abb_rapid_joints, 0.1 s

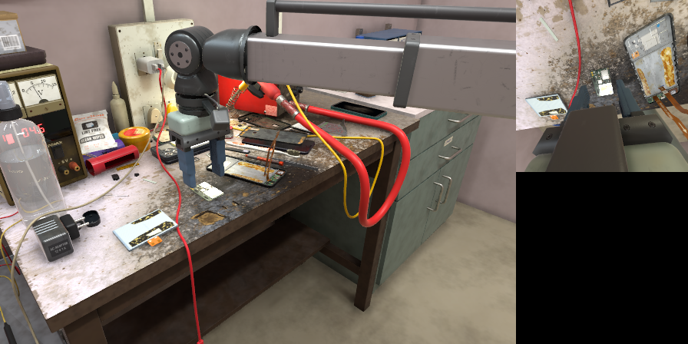R joints -71 91 188 185 0 -91 27, 341 822 38, 0 0 -100, 68 -73 0, 52. Camera -235 701 357, 88 3 -48, 3 -100 -1
MoveAbsJ [-70.5,91.0,187.5,185.1,0.0,-91.1,27.4], vmax, fine, tool0;
g_MoveTo 52.3;

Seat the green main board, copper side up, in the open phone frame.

MoveAbsJ [-70.5,90.6,187.1,184.6,0.0,-90.7,26.4], vmax, fine, tool0;
